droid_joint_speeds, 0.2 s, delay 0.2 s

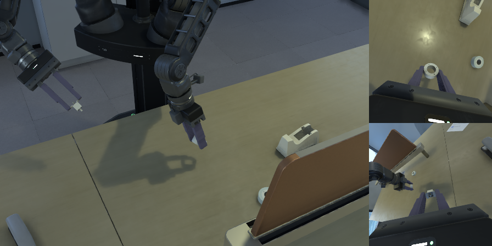R joints -19 42 -18 87 57 55 -76, 609 47 218, 13 79 -59, 74 -48 -47, 30. L joints 30 36 23 97 121 -63 -13, 508 387 81, -8 29 -95, 62 77 18, 41. Torso joints 528. Camera 1389 619 920, -73 -23 -65, -31 95 1

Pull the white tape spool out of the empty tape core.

[-0.02, -0.03, -0.01, -0.08, -0.25, 0.18, -0.19, 1.00, 0.14, -0.16, -0.10, 0.35, -0.38, 0.19, -0.47, 0.72, 0.000]
